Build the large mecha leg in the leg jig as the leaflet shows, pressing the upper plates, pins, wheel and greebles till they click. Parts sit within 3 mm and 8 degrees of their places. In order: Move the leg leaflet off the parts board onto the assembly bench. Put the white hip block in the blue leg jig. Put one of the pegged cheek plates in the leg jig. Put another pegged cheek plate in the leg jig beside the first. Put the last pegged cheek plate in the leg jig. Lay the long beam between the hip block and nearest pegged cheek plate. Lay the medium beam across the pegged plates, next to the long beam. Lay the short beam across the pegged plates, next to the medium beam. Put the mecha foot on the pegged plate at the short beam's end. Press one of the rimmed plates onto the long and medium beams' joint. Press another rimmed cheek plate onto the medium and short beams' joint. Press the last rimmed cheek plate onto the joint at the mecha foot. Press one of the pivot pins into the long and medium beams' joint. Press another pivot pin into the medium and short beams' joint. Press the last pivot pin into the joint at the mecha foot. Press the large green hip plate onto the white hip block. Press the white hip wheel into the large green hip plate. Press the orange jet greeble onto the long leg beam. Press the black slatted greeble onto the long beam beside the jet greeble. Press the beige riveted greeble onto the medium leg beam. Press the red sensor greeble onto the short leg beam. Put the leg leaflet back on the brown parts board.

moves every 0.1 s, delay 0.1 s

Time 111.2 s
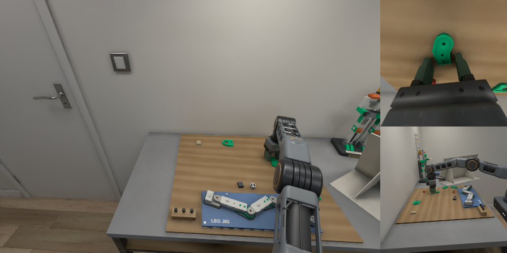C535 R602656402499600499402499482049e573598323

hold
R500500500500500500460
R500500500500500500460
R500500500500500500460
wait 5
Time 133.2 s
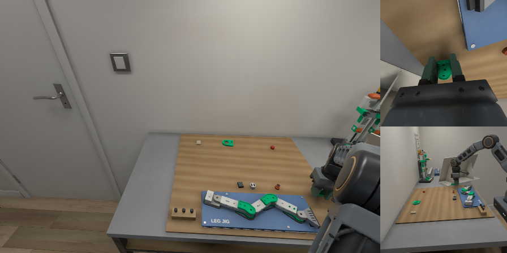C535 R625648347500600499403500526028e577561289

R478488492500533501500
R474499491500538501500
R474500491500538500500
R474501491500539500500
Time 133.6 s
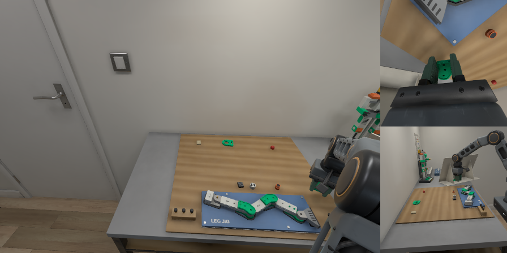C535 R616640344499600500424500565028e570555283

R475501491500539500500
R475501491500539501500
R474501490500539501500
R474501491500538500500
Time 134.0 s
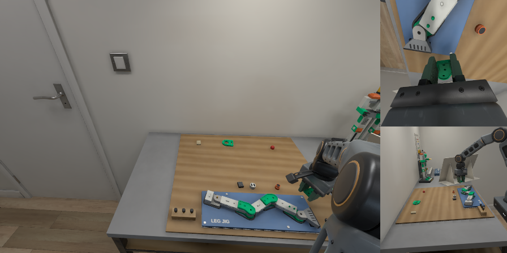C535 R605640340499600500474500597028e563551278

R475500491500538500500
R478501492500534501500
R481503493500529501500
R485506495499522500500
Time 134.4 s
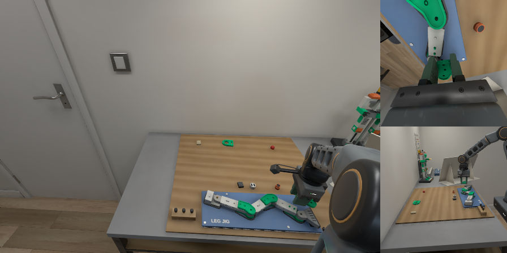C535 R594641336499600500530501596028e558549272

R489509496499516500500
R494509498500509500500
R498506500500503500500
R500503500500501500500
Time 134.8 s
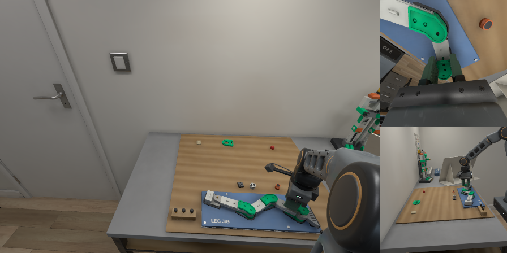C535 R589644334499600499553501585028e556548271

hold
hold
hold
hold
R499503500
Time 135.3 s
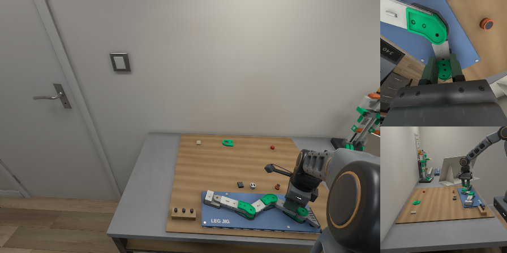C535 R589645334499600499554501584028e557548272

R499507500
R499507500
R500505500
hold
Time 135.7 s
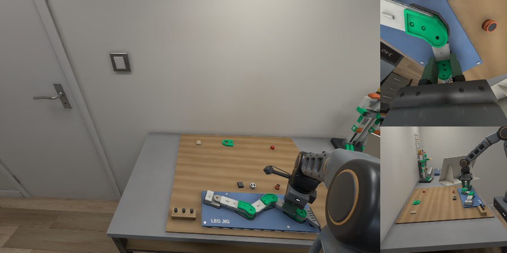C535 R589647334499600499553501584028e557549273

hold
hold
R500503500
R500505500
R500507500500500501500
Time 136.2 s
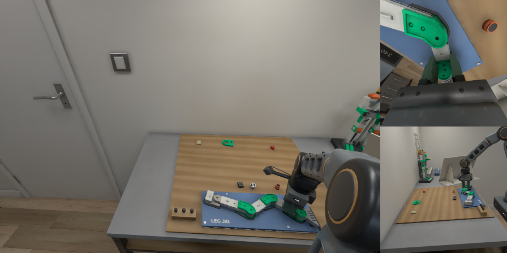C535 R589648334499600499554501584028e557549273

R500509500
R500510500
hold
hold
R500508500
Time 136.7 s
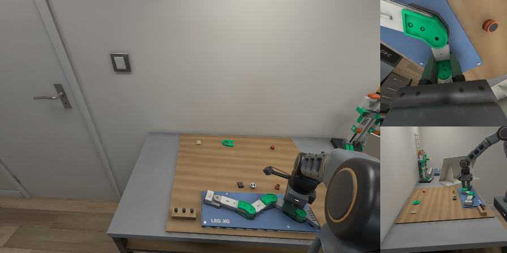C535 R589648334499600499554501584028e558549274

R500505500
R500501500
R500499500
R500498500
R500497500
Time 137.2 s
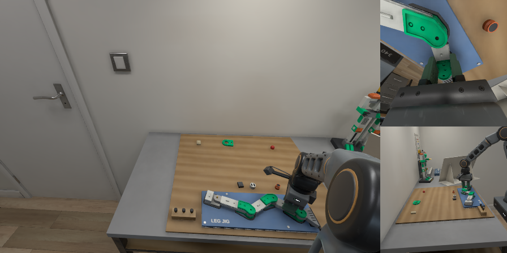C535 R589648334498600499554501584028e557549273

hold
hold
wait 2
R500501500
R500502500500500500512
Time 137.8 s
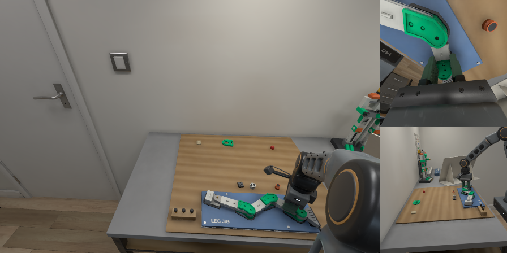C535 R589647334499600499553501584028e557549273

hold
hold
hold
hold
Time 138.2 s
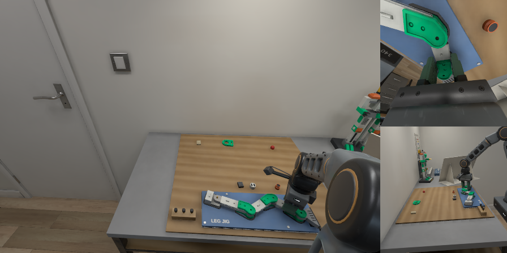C535 R589648334499600499554501584032e557549273

hold
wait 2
R498491500
R494482500500499500492
R477481499500496500500
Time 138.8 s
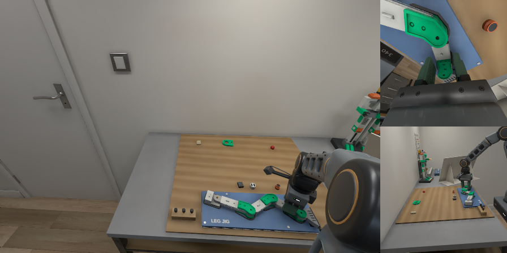C535 R588646334499600499554501584040e557548272

R458486499500494500500
R447493498500493500500
R444499498500492500500
R444501498500491501500
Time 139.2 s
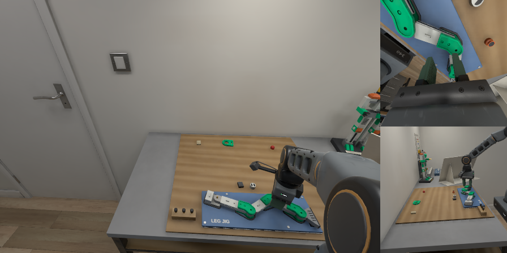C535 R573640333500600499546501589032e551546265

R443501498500491501500
R443501498500492501500
R443501498500492501500
R442501498500492501500
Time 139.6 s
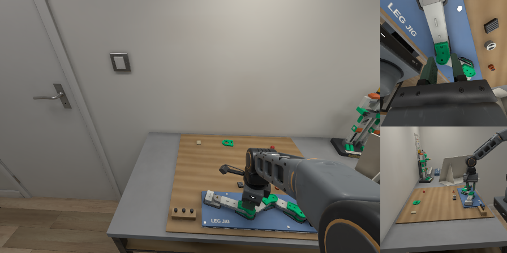C535 R548640332500600499535501594032e547546260

R442501498500492501500
R443502498500491501500
R443501498500491501500
R443501498500492500500
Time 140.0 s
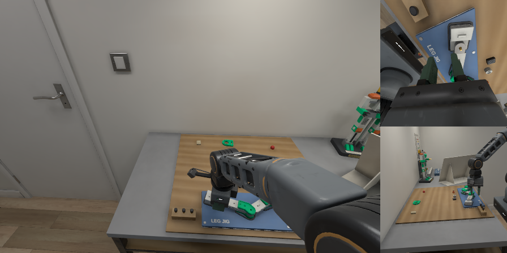C535 R524641330500600499522501597032e544546262

R445501498500492500500
R451502499500493501500
R459503499500494501500
R469506499499495501500
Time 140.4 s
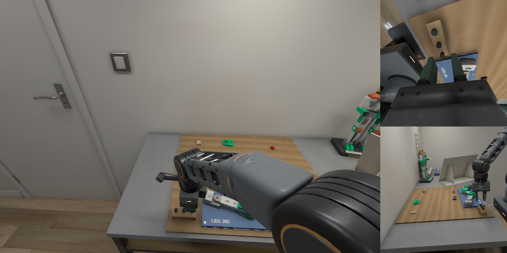C535 R501641329501600499511500599032e538547268

R478508499499497501500
R488507500500498501500
R495505500
hold
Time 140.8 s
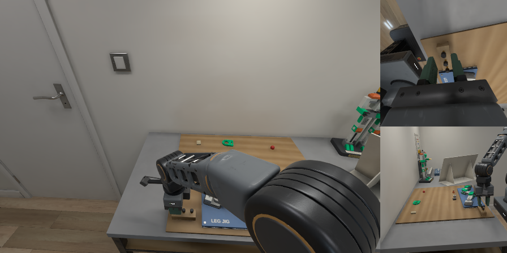C535 R491643328501600499505501600032e533549272

R500501500
hold
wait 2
R500509501
R500516501500501500468
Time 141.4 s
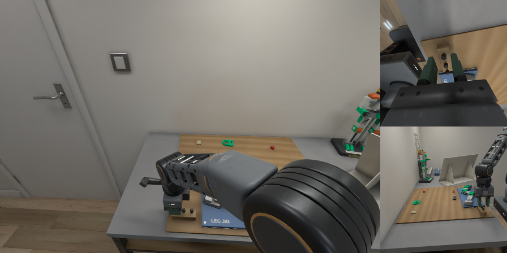C535 R490644329500600499505501600032e533549272

R499512501
R500503500500500500500
hold
hold
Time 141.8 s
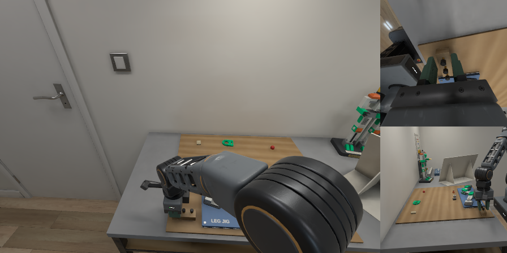C535 R490649329500600499506501600030e532550275

R500500500
hold
hold
hold
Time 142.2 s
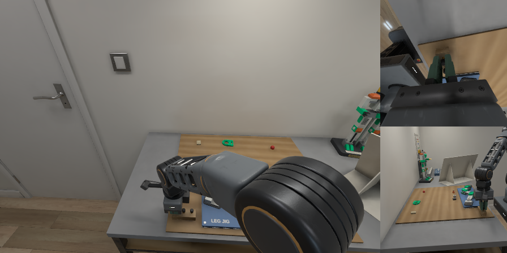C535 R490649329500600499505501600010e532550275

hold
R500491500
R501480500500499500500
R506467500500497500500
R514460500500493500500
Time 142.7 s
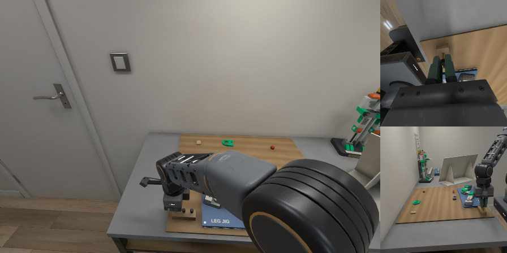C535 R490643329500600499504501600010e533549273

R532471499500483500500
R548487499500473499500
R555497499499469499500
R556501499499469499500
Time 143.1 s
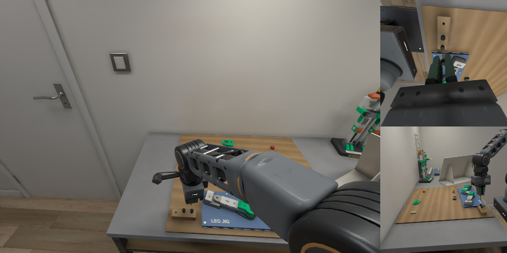C535 R506632329500600499474501597010e542546263

R556502499500469499500
R556502499500468499500
R556502499500468499500
R554502499500470499500
